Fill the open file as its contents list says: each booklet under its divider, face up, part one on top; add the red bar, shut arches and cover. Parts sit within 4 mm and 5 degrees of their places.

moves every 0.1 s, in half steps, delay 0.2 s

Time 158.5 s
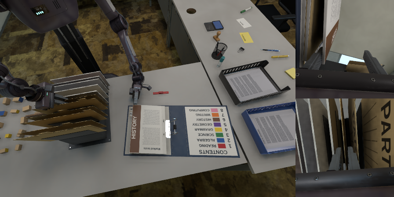C563 R387651329528594520517515403001e299565337 L466698340494499400521402500085e443641461

hold
R499494502 L496496505500502500500
R500474500 L483496511500508500500
R503450499501500498500 L468498518499514502500
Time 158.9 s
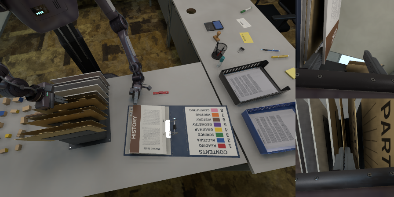C563 R387651329528594520517516403001e299565337 L465698341492499400521402499085e443641461

R511426498501500496500e503470503 L459498526497518501500
R522410499502500494500e509464503 L457494531498520499500
R544408501502502490500e519470500 L470482547
R567416503502504484500 L488470562497504503460
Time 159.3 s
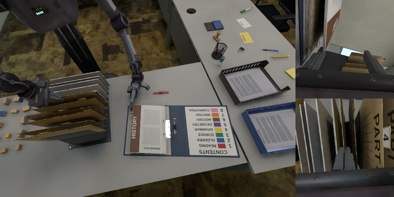C563 R391634328531593521517516403001e298559338 L457697346480498402521402498085e445640465

R583424506503502480500 L502450566493494508460
R589430507504502476500 L507430564488484510460
R591434507503504474500 L509418565485478512500
R588434504503504474500 L511414564482476515500e440498583
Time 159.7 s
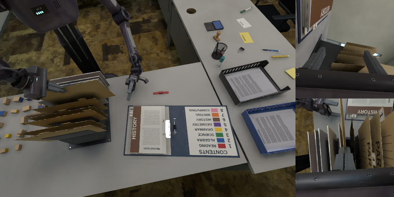C563 R410618329546586522518516403001e304557337 L457685360487492401526404505085e443640484

R590436503505506474500 L512412562482474515500
R593440502508508473500e540504495 L512414562482474515500
R596448499508514471500e542510496 L512414562482474515460
R596458494510518472500 L512414562482474515470
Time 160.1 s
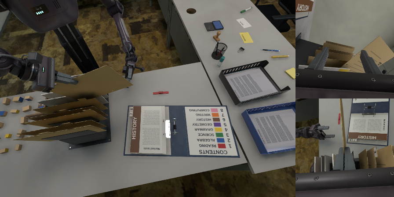C563 R430604330563574523516517403001e312557337 L459666374507479402534409522049e429638502

R586478491513522475500 L512418562482474515500
R577496487514524478500 L511424557484476514500
R567512486516528480500 L507440545488482510500
R559524485519528483500 L506460532489488507500
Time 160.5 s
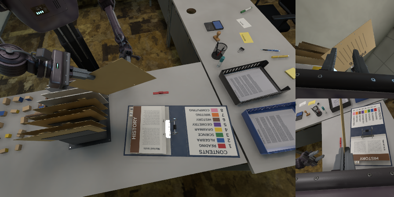C563 R449601328578560518503525403001e320563335 L462649386527470408538416538026e414633513

R549536488520530486500 L502480518494492504500
R543542492519530488500 L500492506
R539544499519528488500
R536546507521528488500e519546505
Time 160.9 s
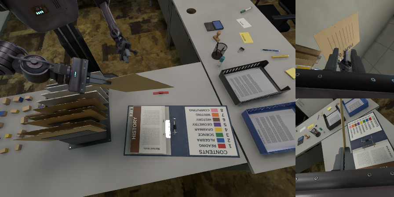C563 R459608325586551509487538409001e326574335 L463645389532468411538418543026e409631516

R533548514522528491500
R530548522524526492500
R530546530524524492500
R528546540526524492500
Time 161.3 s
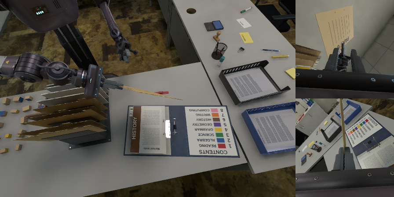C563 R468618328590544499472555421001e330585337 L463645390532468411538418543026e409631516

R528542553527524491500
R526542563527522491500
R525538573528520493500e528546523
R523530576526516492500e527542525
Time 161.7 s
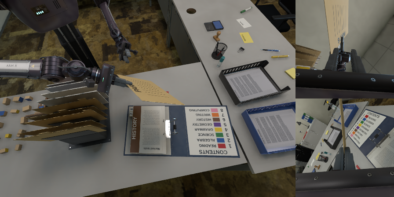C563 R475630340591539490463573442001e335597341 L463645390532468411538418543026e409631516

R519522566521512495500e523536523
R510514548514508497500e517524517
R504504525508504496500
R497500508
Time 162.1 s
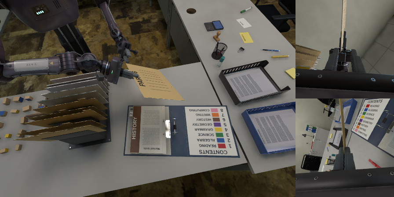C563 R479634352592538488461581456001e339604346 L463645390532468411538418543026e409631516

hold
hold
hold
hold
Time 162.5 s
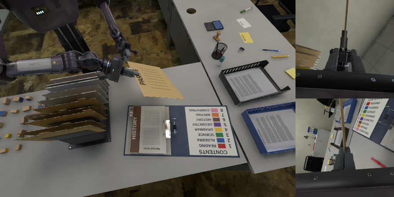C563 R479635353592538488461581457001e339605346 L463645390532468411538418543026e409631516

L497500501
L496500501
hold
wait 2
L504492484
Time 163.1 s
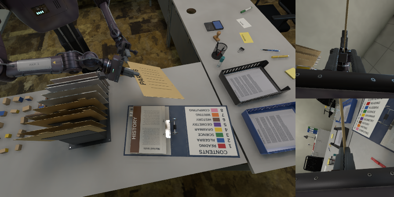C563 R479635353592538488461581457001e339605346 L462646389532468411538418543026e409631516

L510486467498502499500
L514482456
L514482454
L512482460
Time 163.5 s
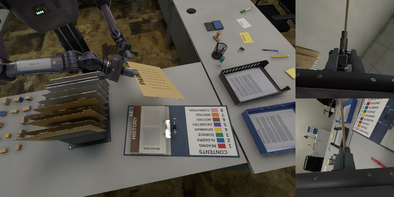C563 R479635353592538488461581457001e339605346 L465643382531467411538419543026e412635511

L509486469
L502492482
L498496495
R496498501
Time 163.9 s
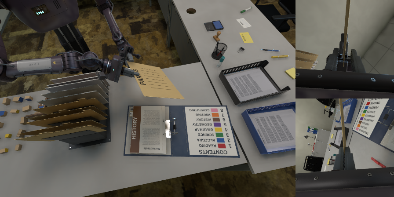C563 R479635353592538488461581457001e339605346 L467641376531467411538419543026e414638506

L497498501500500500474
L497498501
hold
hold
hold
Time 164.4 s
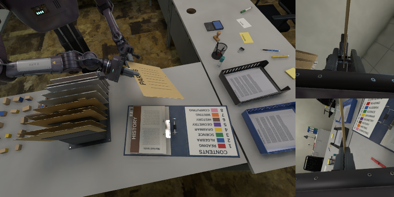C563 R479635353592538488461581457001e339605346 L467641376531467411539419543014e414638506

hold
R497498501500500500521
hold
hold
hold
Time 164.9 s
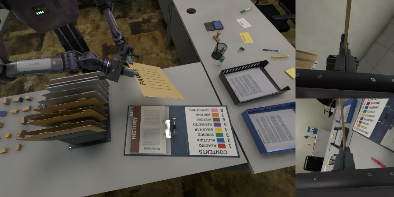C563 R479635353592538488461581457003e339605346 L467641376531468411539419543001e414638506

R496498501
hold
R496498501 L497498501
R487492500 L504500501
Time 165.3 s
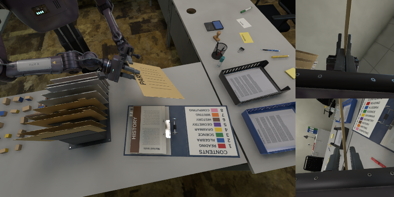C563 R479635353592538488461581457022e339605346 L467641376531468411539419543001e414638506

R475486498 L509504503
R464480493 L515508505
R460476494 L516514502501500498500
R468480495 L506528483506506494500
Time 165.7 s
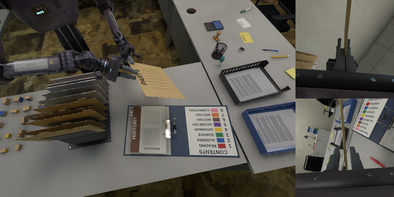C563 R473631352592538488461581457022e335605344 L471643377531468411539418543001e415638506

R478488496 L493544461510516489500
R490494498 L488560445516522486500
L485570435519524483500
L481574434519526481500
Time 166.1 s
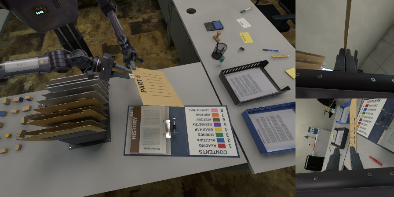C563 R470629351592538488461581457022e330604343 L470652369520473406537413533001e425640501

L481574434521526482500
L479576435521526482500
L476580436519524481500
L473582439516520485500
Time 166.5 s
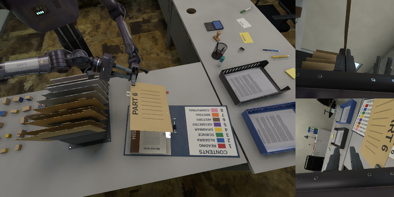C563 R470629351592538488461581457022e331604343 L466671352495489401528405510001e440640487

L470578447512514490500
L471562462506508494500
L477542477
L484520490
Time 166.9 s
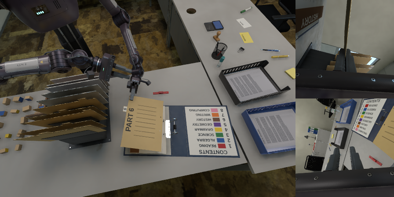C563 R470630351592538488461581457022e331604343 L461687342485496401522403500001e445640470

hold
hold
R497498501
hold
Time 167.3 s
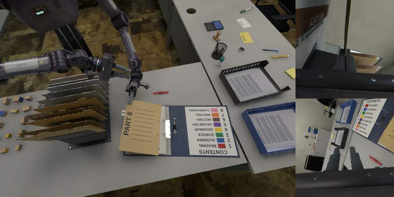C563 R470629351592538488461581457022e330604343 L459689341485497401522402500001e444641467

hold
R483500500495494502491e490486492 L515500501501494498500
R468504499491486507500 L532502501503490499500
R451504499488480510500 L530506500503490499500
R440506502487474512500 L520510499500494500500
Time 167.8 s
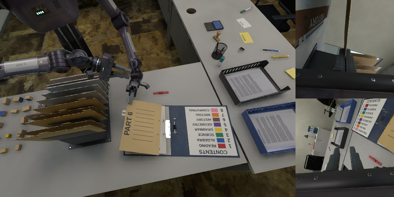C563 R468630351592539490461580454022e328601341 L462689341488498401522402500001e444641467

R434506502486472514500 L508510501
R431504503484470515500 L502510501
R430502505483470517500e460456486 L497514501
R430502507485470518500 L497520501
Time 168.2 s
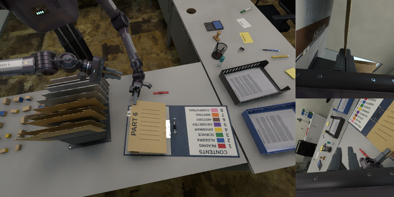C563 R453631351587549504465569436013e317596338 L466692341492498400522402500001e444641465

R429500508485472518500 L497526501
R427502508485472518500 L500522500
R424502509483472517500 L499512502
R424504511483472517500
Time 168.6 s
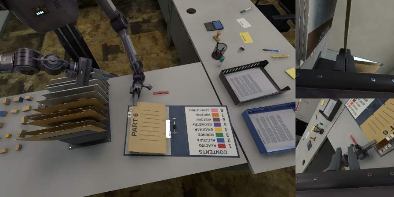C563 R440632352579559515471558424013e309587336 L466697341492498400522402500001e444641460

R423506513485472518500
R422508510484472520500e474464501
R422510510484472520500e478462501
R422514510482472519500
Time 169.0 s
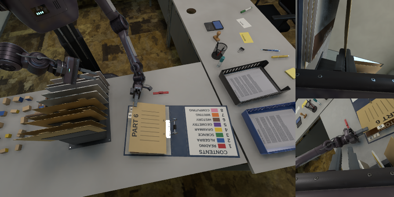C563 R421633354565573523483543411013e301580337 L466698341492498400522402500001e444641459

R419518511482472519500
R417520511484472520500
R417526511484472520500
R417530511482474519500
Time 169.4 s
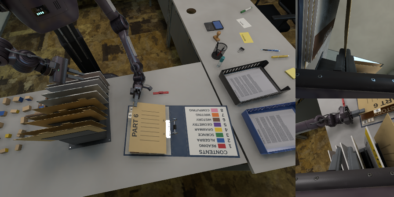C563 R406637355551583525496531405013e295575338 L466698341492498400522402500001e444641460

R421534512483474517500
R426540511486476516500
R445540510489484513500
R467536509493490508500
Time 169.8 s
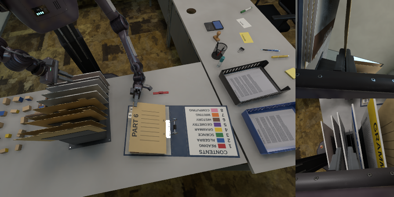C563 R388644357534591522512519403013e290574340 L466698341492498400522402500001e444641460

R485520505
R495506502499498502500
hold
hold
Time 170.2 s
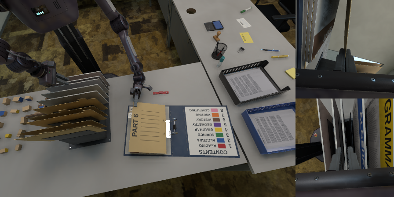C563 R382650358528594520518516403013e289575340 L466698341492498400522402500001e444641460

hold
hold
R501500503
L499496502
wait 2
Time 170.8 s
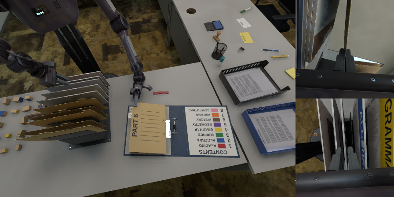C563 R382650358528594520518516403013e290575340 L466698341492498400522402500001e444641460

R500514506 L499498502501498498540
R498528510500502500500e508504496 L499498502501498498540
R497536509 L501498503498500499540
R499538508 L501496503498500499540
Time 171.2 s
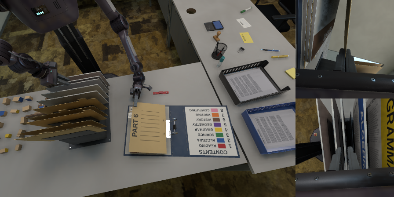C563 R382654359528594520517516403013e290576340 L466698340492499400522402499001e444641461

R499538508 L499496502500500500540
R497532508 L499498502500500500540
R498518506 L499498504498500499540
L497498501498500499535
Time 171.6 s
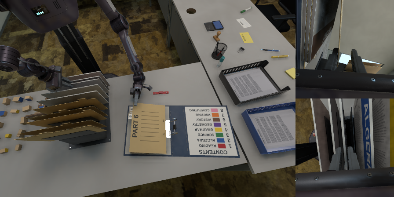C563 R382662361528594520517516403013e291579340 L467698341492499400522402500049e444641460

hold
R499498502500500500487
hold
hold
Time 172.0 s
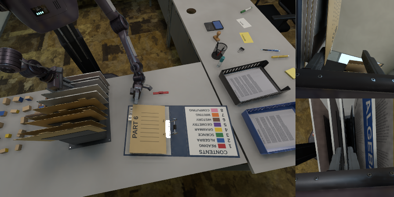C563 R382663361528594520517516403013e291579340 L466698341492498400521402500077e444641460

hold
hold
hold
R499494502 L496498505
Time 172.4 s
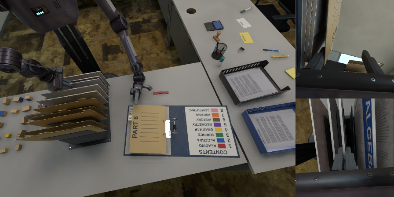C563 R382662361528594520517516403004e291579340 L466698340492498400521402500077e444641460

R500476500 L483498511500506500500
R501450496501500498500 L470498519500514500500
R508424496501502492500 L459498526500518500500
R514412497502502484500 L456494533500520500460
R522422497503504474500 L470482547499514502460
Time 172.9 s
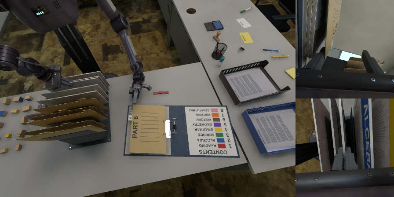C563 R382653360530593521517516403004e289576340 L461698343484498401521402498077e445641463

R532438499506506466500 L487468559497504503460
R536440500507504464500 L497450567494492506500
R541428498505504463500e465494519 L506430566488482510460
R548416496507504464500 L509418563484478514467
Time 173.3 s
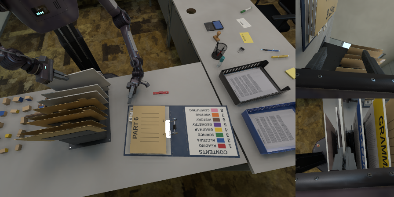C563 R389638359551583523517516403004e279575345 L457691355481496402524403499059e445640479

R553406494508506465500 L512414562482476515500e439498582
R562406488510508467500 L512414562482474515500
R567410484511510470500 L512414562482472515500
R577420481514514473500 L512414562482474515500
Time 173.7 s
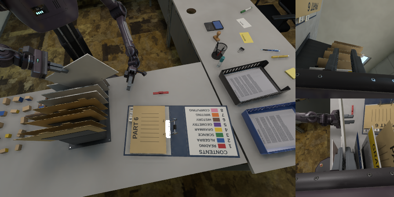C563 R399621358570567524517517403004e276574347 L459676367496485401531406513026e433639498

R585432477517518476500 L514416562482474515500
R590452473521522482500e558506470 L512418562482474515500
R591472471523524485500e564508470 L511424559484476514500
R589490471523526489500 L509440546487482512500
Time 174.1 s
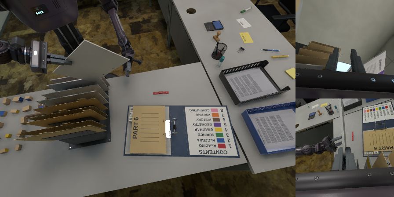C563 R419604352585549521508528404004e285575342 L461655382520473406537413533026e418635511

R586506474525528494500 L506460532491486507500
R585516477525528494500 L502478518494492504500
R583526481525526496500
R579534488526526499500 L501498503498500499500
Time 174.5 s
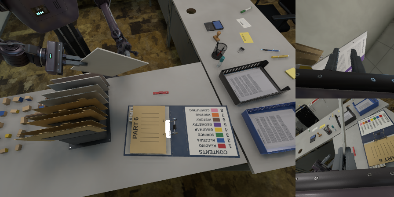C563 R437604347590542513493543410004e301580337 L462646389531469410539418542026e408632516

R577540494526526499500
R574546501527524497500
R569552508527524497500e571538509
R567558516526524499500
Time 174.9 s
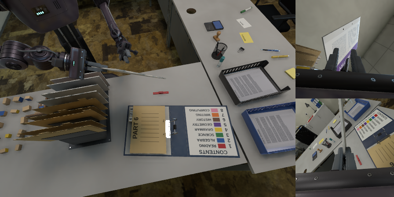C563 R455612344592539503477560423004e317588336 L463646389532468411539418543026e408632515

R567560522526524499500
R562564529527524497500
R555562535525522496500
R541550534520516497500e549538528
